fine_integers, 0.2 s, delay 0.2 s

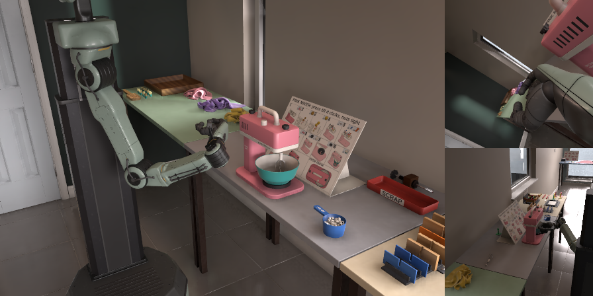R 175 378 1015, -98 -20 8, -20 98 1, 9, tips 22 36 129, 23 77 131, 8 52 89, -13 48 80. Base. Camera 1576 -300 1549, -81 44 -39, 49 87 -3
17539,37770,101493,1541,-14840,1581,934,2179,3604,12888,2342,7660,13053,814,5235,8904,-1345,4838,7987,0,0,0

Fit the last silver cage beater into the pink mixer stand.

14425,42896,99463,861,-16597,1534,991,2181,3541,12888,2338,7639,13052,812,5244,8924,-1348,4838,7998,-6,0,0
